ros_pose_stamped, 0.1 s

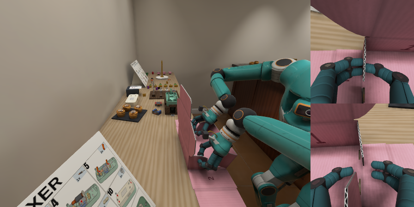R 547 -115 26, 69 4 -72, 5 -100 -1, 36, tips 0 -27 130, 12 26 131, -12 26 130. L 573 124 41, 54 0 -84, 2 -100 1, 0, tips 0 10 128, 12 -5 130, -12 -5 131. Base. Camera 724 537 479, 4 -91 -40, -100 -3 -3
right_pose: {position: {x: 0.5470, y: -0.1151, z: 0.0255}, orientation: {x: -0.927, y: -0.022, z: -0.374, w: 0.013}}
right_gripper: {position: 0.0357}
right_thumb: {thumb_x: 0.0000, thumb_y: -0.0270, thumb_z: 0.1296}
right_index: {index_x: 0.0115, index_y: 0.0257, index_z: 0.1305}
right_middle: {middle_x: -0.0115, middle_y: 0.0260, middle_z: 0.1304}
left_pose: {position: {x: 0.5731, y: 0.1242, z: 0.0410}, orientation: {x: 0.959, y: 0.009, z: 0.282, w: 0.002}}
left_gripper: {position: 0.0000}
left_thumb: {thumb_x: 0.0000, thumb_y: 0.0102, thumb_z: 0.1284}
left_index: {index_x: 0.0115, index_y: -0.0048, index_z: 0.1298}
left_middle: {middle_x: -0.0115, middle_y: -0.0046, middle_z: 0.1308}
base: {forward: 0.0000, left: 0.0000, turn_left: 0.000}

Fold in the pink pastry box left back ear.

right_pose: {position: {x: 0.5663, y: -0.1123, z: 0.0217}, orientation: {x: -0.922, y: -0.023, z: -0.386, w: 0.010}}
right_gripper: {position: 0.0361}
right_thumb: {thumb_x: 0.0000, thumb_y: -0.0274, thumb_z: 0.1295}
right_index: {index_x: 0.0115, index_y: 0.0260, index_z: 0.1307}
right_middle: {middle_x: -0.0115, middle_y: 0.0263, middle_z: 0.1305}
left_pose: {position: {x: 0.5739, y: 0.1248, z: 0.0349}, orientation: {x: 0.961, y: 0.008, z: 0.276, w: 0.000}}
left_thumb: {thumb_x: 0.0000, thumb_y: 0.0002, thumb_z: 0.1234}
left_index: {index_x: 0.0115, index_y: 0.0042, index_z: 0.1255}
left_middle: {middle_x: -0.0115, middle_y: 0.0084, middle_z: 0.1198}
